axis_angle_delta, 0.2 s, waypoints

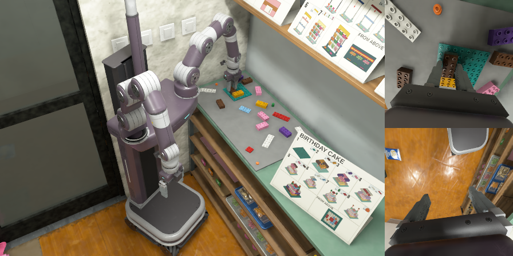R 326 -253 966, 0 0 -100, 0 100 0, 94. L 93 571 865, 0 1 -100, 42 91 1, 34. Base. Camera 977 -924 2231, -44 56 -70, 79 61 -2

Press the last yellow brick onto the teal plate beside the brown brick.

right position: 0.0 0.1 0.1; rotation: 1.00 0.03 -0.05 0.1
left position: 0.0 0.0 0.0; rotation: -0.99 0.12 -0.12 0.3
base: 0.0 0.0 0.0
